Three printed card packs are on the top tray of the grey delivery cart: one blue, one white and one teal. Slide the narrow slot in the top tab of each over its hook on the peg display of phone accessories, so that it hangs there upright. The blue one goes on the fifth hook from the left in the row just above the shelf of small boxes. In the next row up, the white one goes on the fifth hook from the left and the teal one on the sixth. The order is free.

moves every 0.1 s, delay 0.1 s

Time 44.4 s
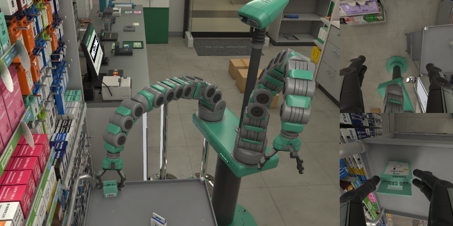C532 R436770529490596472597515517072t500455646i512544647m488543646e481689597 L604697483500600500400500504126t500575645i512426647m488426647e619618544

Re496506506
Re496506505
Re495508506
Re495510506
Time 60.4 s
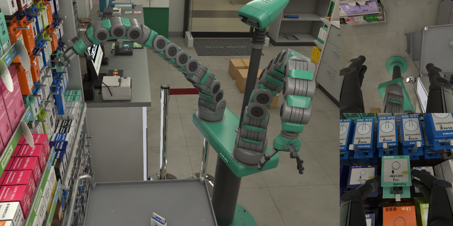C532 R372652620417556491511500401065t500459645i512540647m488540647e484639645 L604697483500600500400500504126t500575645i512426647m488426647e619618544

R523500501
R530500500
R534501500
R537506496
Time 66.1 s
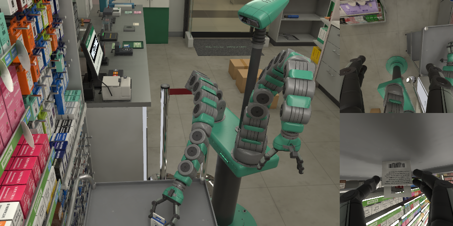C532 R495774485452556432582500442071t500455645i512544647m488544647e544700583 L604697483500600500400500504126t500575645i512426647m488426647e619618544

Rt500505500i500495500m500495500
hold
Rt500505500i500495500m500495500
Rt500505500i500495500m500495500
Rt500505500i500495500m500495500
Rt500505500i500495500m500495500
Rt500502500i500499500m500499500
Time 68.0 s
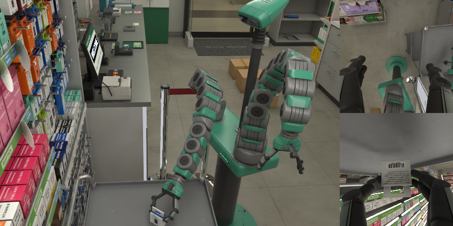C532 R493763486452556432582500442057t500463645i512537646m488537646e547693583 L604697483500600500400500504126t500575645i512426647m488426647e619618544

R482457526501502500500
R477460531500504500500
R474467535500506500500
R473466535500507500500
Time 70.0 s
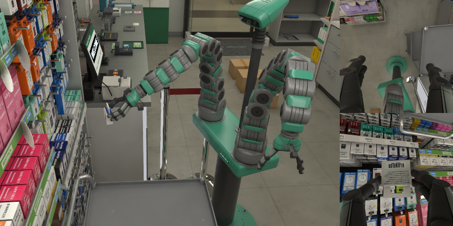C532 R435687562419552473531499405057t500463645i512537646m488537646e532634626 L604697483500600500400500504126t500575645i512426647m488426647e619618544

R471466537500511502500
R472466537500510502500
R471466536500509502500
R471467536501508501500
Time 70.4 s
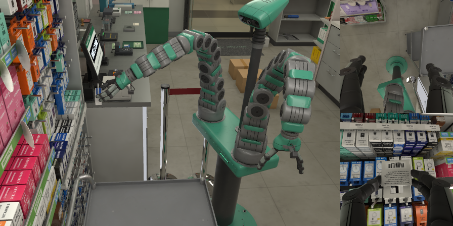C532 R423672578415551485517500401057t500463645i512537646m488537646e526629633 L604697483500600500400500504126t500575645i512426647m488426647e619618544

R470468535500506501500
R466468532500504502500
R462473530500503501500
R460477522
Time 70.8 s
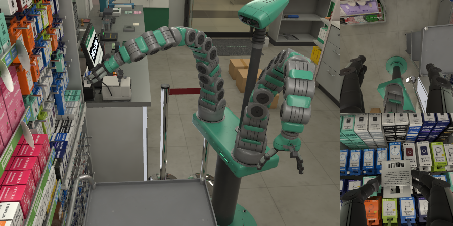C532 R408659593414551492509500400057t500463645i512537646m488537646e518626640 L604697483500600500400500504126t500575645i512426647m488426647e619618544

R460485514
R465493506
R472497501
R482500498
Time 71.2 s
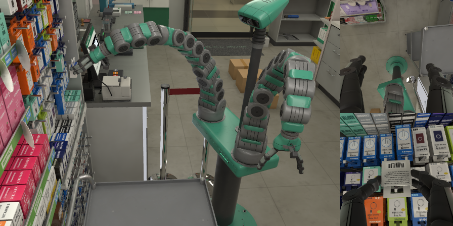C532 R392653599414551492509500400057t500463645i512537646m488537646e504629640 L604697483500600500400500504126t500575645i512426647m488426647e619618544

R491499499
R496500498
R498500499
hold
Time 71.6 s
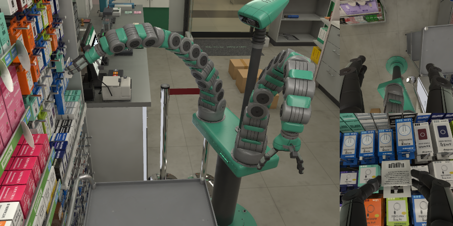C532 R388653598414550493508500400057t500463645i512537646m488537646e500632638 L604697483500600500400500504126t500575645i512426647m488426647e619618544

hold
hold
R496496500
R493492500
R491493500
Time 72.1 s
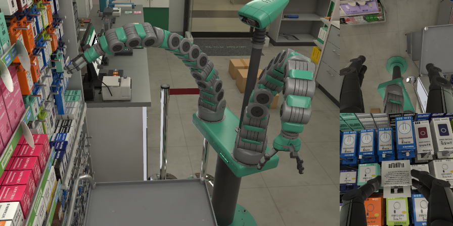C532 R387651599414550492508500400057t500463645i512537646m488537646e499632637 L604697483500600500400500504126t500575645i512426647m488426647e619618544

R489495500
R487496500e488514487
R485500499
R485501499
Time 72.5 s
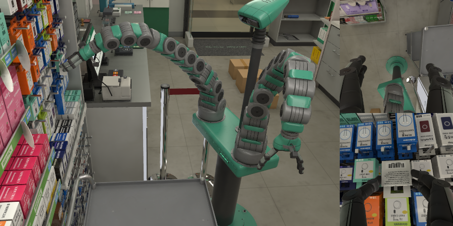C532 R382650598414551492509500400057t500463645i512537646m488537646e495637633 L605697483500600500400500504126t500575645i512426647m488426647e619618544

R487499499
R490503498
R493501499
R494504499
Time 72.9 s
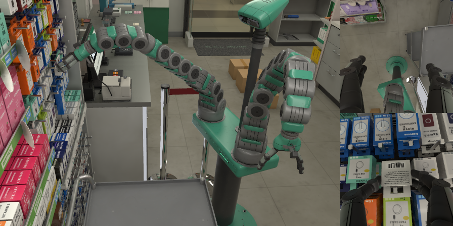C532 R377650598414550492509500400057t500463645i512537646m488537646e488644628 L605697483500600500400500504126t500575645i512426647m488426647e619618544

R495505500
R496504501
R496502500
hold
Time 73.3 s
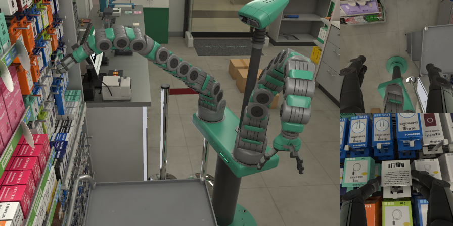C532 R375652598414550493509500400057t500463645i512537646m488537646e486646627 L604697483500600500400500504126t500575645i512426647m488426647e619618544

R499501500
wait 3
Rt500505500i500496500m500496500
Rt500501500i500499500m500499500
Rt500499500i500501500m500501500
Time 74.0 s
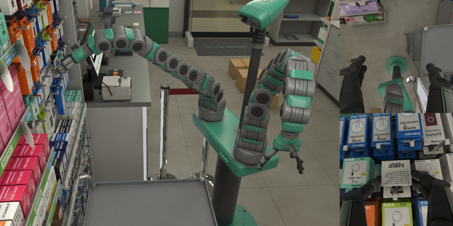C532 R375652598414550493509500400058t500462645i512537646m488537647e485647627 L604697483500600500400500504126t500575645i512426647m488426647e619618544

Rt500498500i500502500m500502500
Rt500498500i500503500m500503500
Rt500498500
hold
hold
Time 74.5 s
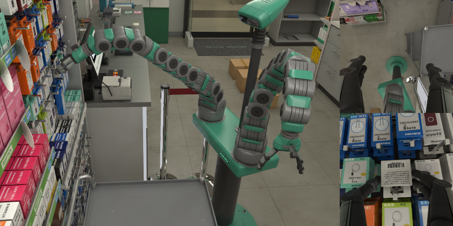C532 R375652598414550493509500400063t500459646i512540647m488540647e485647627 L604697483500600500400500504126t500575645i512426647m488426647e619618544

R504499501t500499500
R511499501e516487506
R519499501e524481510
R525502502e528478516
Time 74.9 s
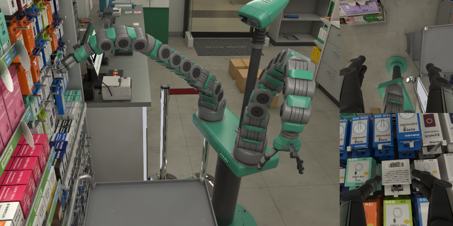C532 R378652598414550492509500400065t500459646i512540647m488540647e489644628 L604697483500600500400500504126t500575645i512426647m488426647e619618544

R529500502
R532500502
R534500504
R535500503
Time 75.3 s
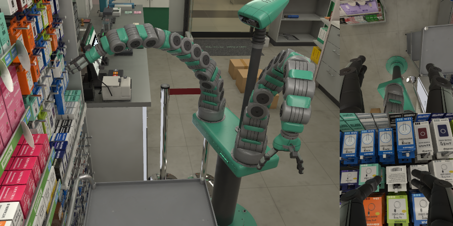C532 R391652599413549493508500400065t500459646i512540647m488540647e501634638 L604697483500600500400500504126t500575645i512426647m488426647e619618544

R533499503
R528499504
R521501503
R514500501
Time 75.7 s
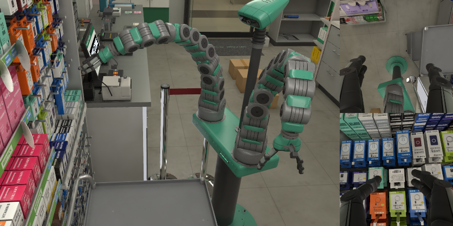C532 R404652600413549493509500400065t500459646i512540647m488540647e511626647 L604697483500600500400500504126t500575645i512426647m488426647e619618544

R506499501
hold
R500500500
hold
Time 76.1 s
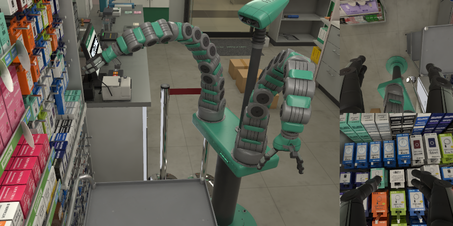C532 R407652601414550493508500400065t500459646i512540647m488540647e514624648 L604697483500600500400500504126t500575645i512426647m488426647e619618544

hold
hold
hold
hold
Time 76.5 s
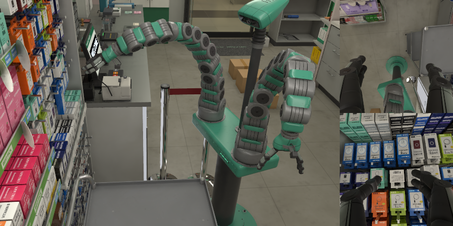C532 R407652601414550493508500400065t500459646i512540647m488540647e514624648 L604697483500600500400500504126t500575645i512426647m488426647e619618544

hold
hold
hold
hold
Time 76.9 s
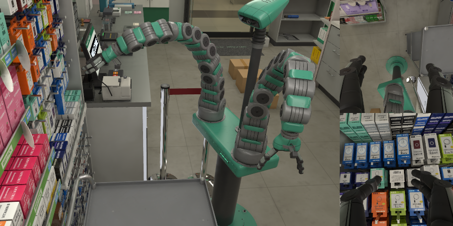C532 R407652601414550493508500400065t500459646i512540647m488540647e514624648 L604697483500600500400500504126t500575645i512426647m488426647e619618544

done
